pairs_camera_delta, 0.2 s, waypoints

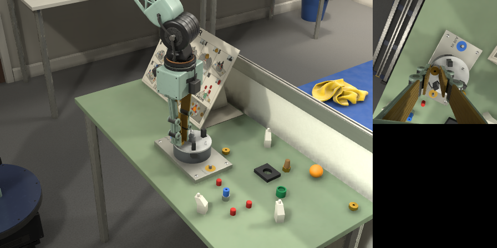R -19 35 1469, -1 84 55, 59 -44 68, 23. Base. Camera 1693, 1 -84 -55

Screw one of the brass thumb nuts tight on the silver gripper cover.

position x=+0 y=+0 z=+0 rotation rx=-0.2 ry=+14.2 rz=+9.3 grip=-10 | base forward=+0 left=+0 turn_left=+0.0
